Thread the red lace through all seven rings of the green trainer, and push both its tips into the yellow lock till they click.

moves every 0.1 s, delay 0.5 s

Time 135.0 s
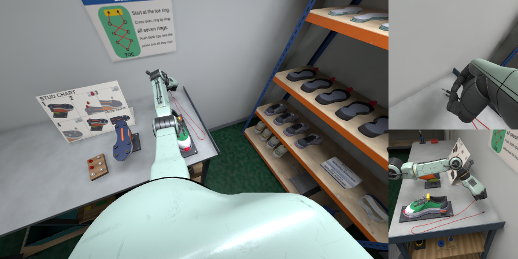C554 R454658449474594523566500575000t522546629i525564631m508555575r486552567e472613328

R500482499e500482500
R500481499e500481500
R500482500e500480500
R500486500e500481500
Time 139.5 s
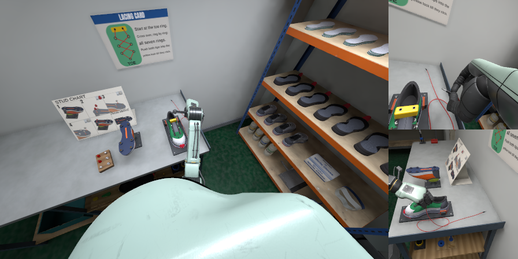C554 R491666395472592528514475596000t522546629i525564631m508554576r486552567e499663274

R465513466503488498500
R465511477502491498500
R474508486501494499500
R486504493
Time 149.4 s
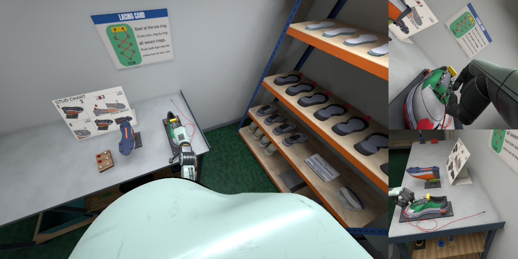C554 R479683367503579561464444574003t522541628i524572631m508552589r487548580e495668226

hold
hold
hold
hold
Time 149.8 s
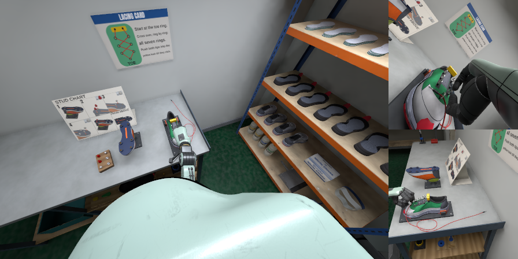C554 R479683367503579561464444574003t522541628i524572631m508552589r487548580e495668226

hold
hold
hold
hold
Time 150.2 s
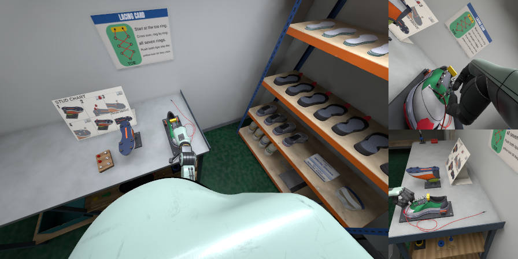C554 R479683367503579561464444574003t522541628i524572631m508552589r487548580e495668226

hold
hold
hold
hold
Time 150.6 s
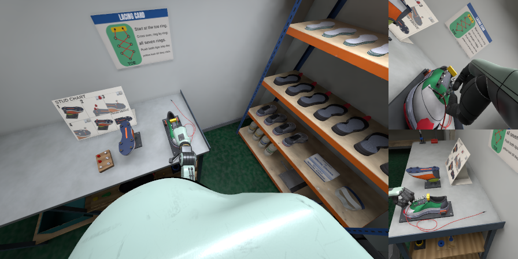C554 R479683367503579561464444574003t522541628i524572631m508552589r487548580e495668226

hold
hold
hold
hold
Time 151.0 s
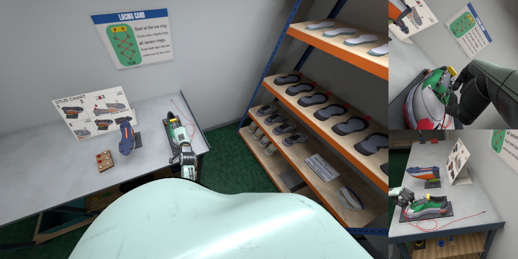C554 R479683367503579561464444574003t522541628i524572631m508552589r487548580e495668226

hold
hold
hold
hold
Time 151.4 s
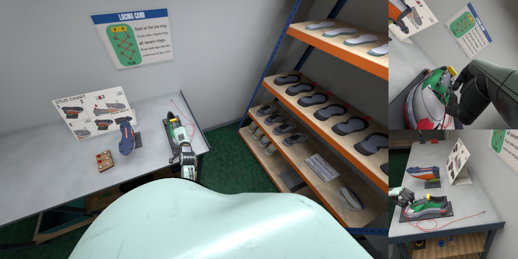C554 R479683367503579561464444574003t522541628i524572631m508552589r487548580e495668226

hold
hold
hold
hold
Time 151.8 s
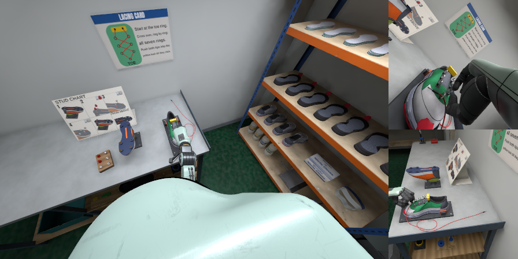C554 R479683367503579561464444574003t522541628i524572631m508552589r487548580e495668226

hold
hold
hold
hold
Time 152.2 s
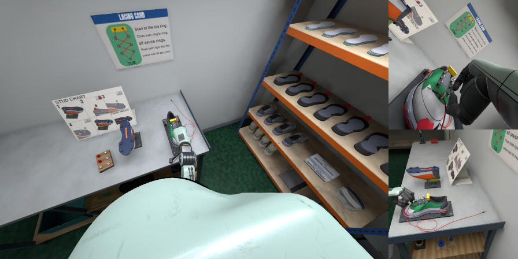C554 R479683367503579561464444574003t522541628i524572631m508552589r487548580e495668226

hold
hold
hold
hold
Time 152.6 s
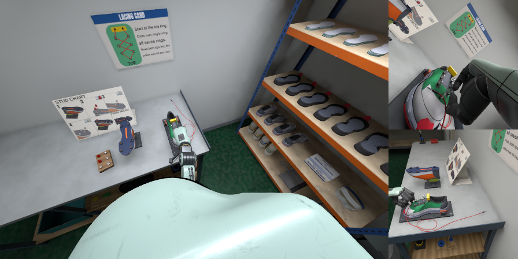C554 R479683367503579561464444574003t522541628i524572631m508552589r487548580e495668226

hold
hold
hold
hold
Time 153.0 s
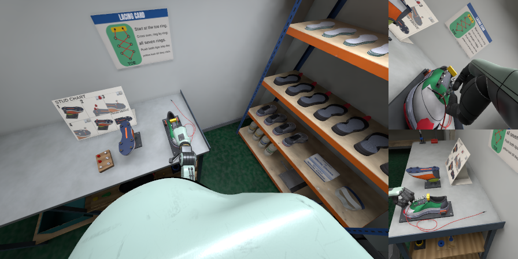C554 R479683367503579561464444574003t522541628i524572631m508552589r487548580e495668226

hold
hold
hold
hold
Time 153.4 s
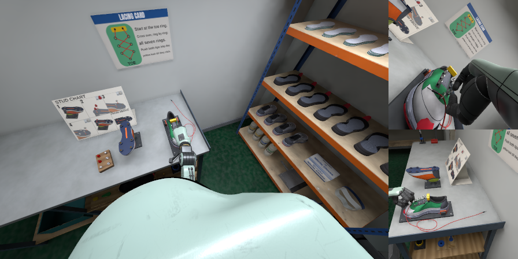C554 R479683367503579561464444574003t522541628i524572631m508552589r487548580e495668226

hold
hold
hold
hold
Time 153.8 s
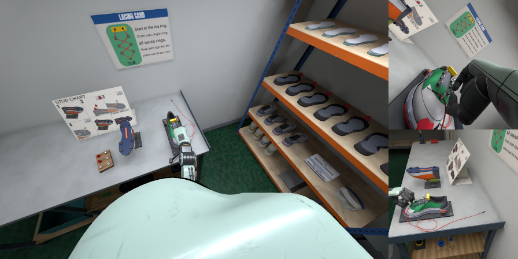C554 R479683367503579561464444574003t522541628i524572631m508552589r487548580e495668226

hold
hold
hold
hold
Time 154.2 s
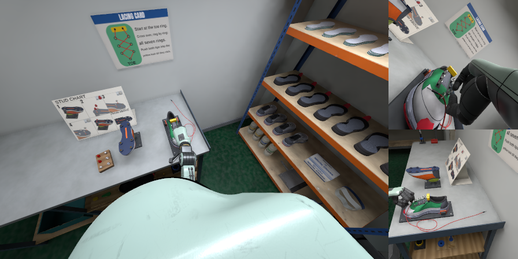C554 R479683367503579561464444574003t522541628i524572631m508552589r487548580e495668226

hold
hold
hold
hold
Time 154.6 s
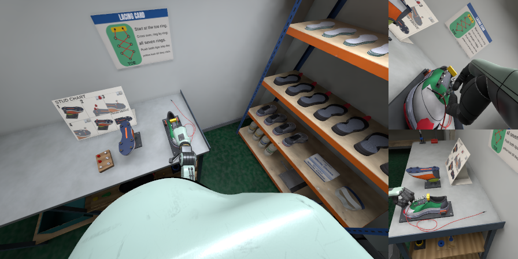C554 R479683367503579561464444574003t522541628i524572631m508552589r487548580e495668226

hold
hold
hold
hold
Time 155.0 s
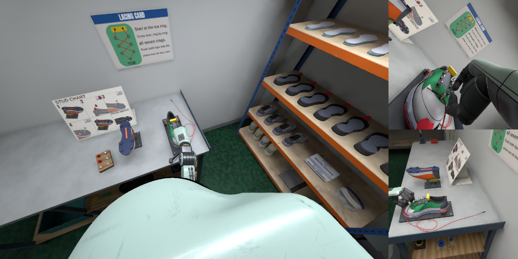C554 R479683367503579561464444574003t522541628i524572631m508552589r487548580e495668226

hold
hold
hold
hold
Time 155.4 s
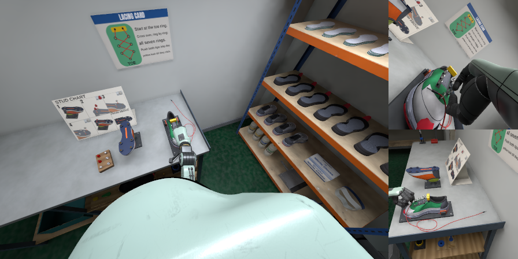C554 R479683367503579561464444574003t522541628i524572631m508552589r487548580e495668226

hold
hold
hold
hold
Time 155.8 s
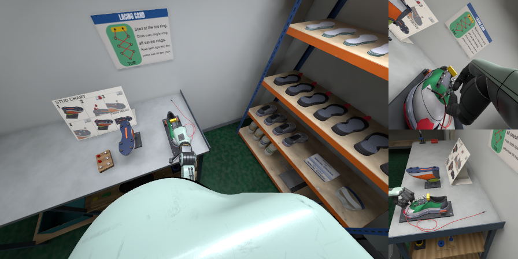C554 R479683367503579561464444574003t522541628i524572631m508552589r487548580e495668226

hold
hold
hold
hold
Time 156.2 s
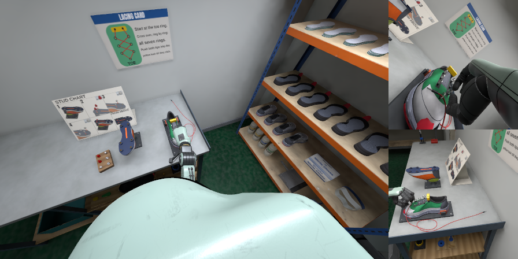C554 R479683367503579561464444574003t522541628i524572631m508552589r487548580e495668226

R494502497498499496500
R488504494496499492500
R483506491494500488500
R480508489493500486500
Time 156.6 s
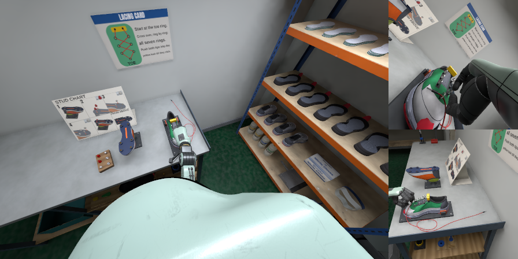C554 R479683367503579561464444574003t522541628i524572631m508552589r487548580e495668226

R483508491493500488500
R489509496495499491500
R495510501497499495500
R500510504
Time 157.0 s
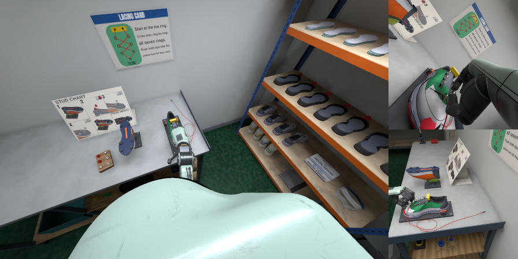C554 R476684365509581558459450576003t522541628i524572631m508552589r487548580e497668227

R502507504
R501502501500500500500
hold
hold
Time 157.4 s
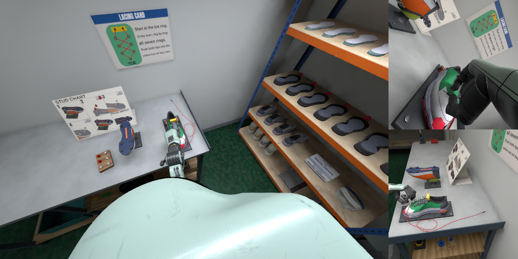C554 R470688362523583551451464580003t522541628i524572631m508552589r487548580e498669229

hold
R500501501
R501503502
R501503502
